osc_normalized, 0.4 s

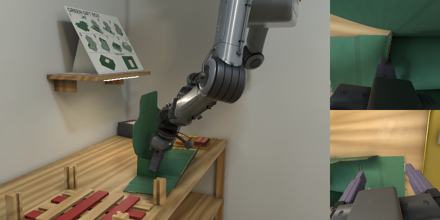R 427 -239 869, 22 36 -90, 23 -92 -31, 94. L 343 124 845, 34 -1 -94, -3 -100 0, 2. Base. Camera -161 1187 1241, 40 -90 -16, -92 -40 1

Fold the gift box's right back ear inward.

[0.405, 0.020, -0.056, 0.063, -0.070, 0.009, -1.00, 0.000, 0.000, 0.000, 0.000, 0.000, 0.000, 1.00, 0.000, 0.000, 0.000]
